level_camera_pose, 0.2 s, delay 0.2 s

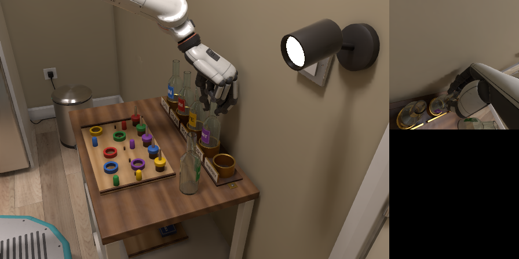R 88 512 879, 0 100 -2, 95 -1 -32, 16, tips 21 42 177, 33 79 178, 9 80 178, -14 61 79, -31 60 72. Base. Camera 690, 3 56 83, 100 -5 0
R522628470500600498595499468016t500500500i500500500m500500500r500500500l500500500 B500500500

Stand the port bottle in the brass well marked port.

R522628470500600498595499468020t500498500i500502500m500501500l501500500
